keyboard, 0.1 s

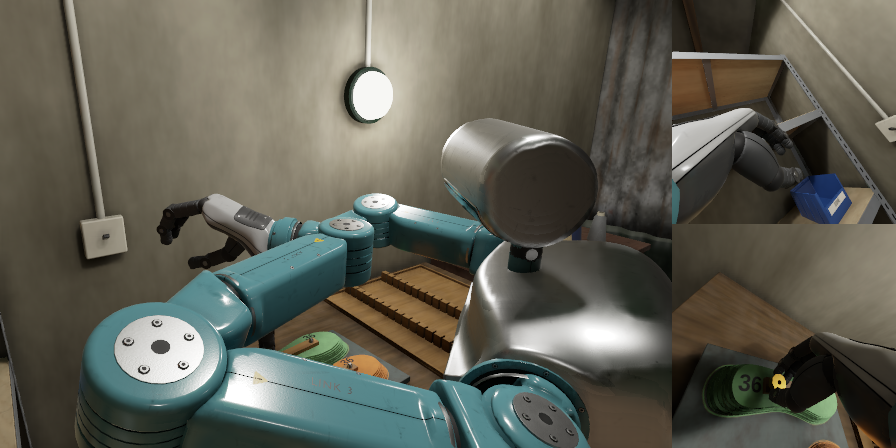R -135 542 829, 0 100 -1, -22 1 98, 15, tips 13 30 124, 23 62 125, 6 59 125. L -200 220 587, -79 55 27, 58 81 4, 31, tips 15 -24 124, 24 -70 125, 6 -70 125. Base. Camera 614, 0 30 95, 100 0 0

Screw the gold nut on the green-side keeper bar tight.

R> e12 x15
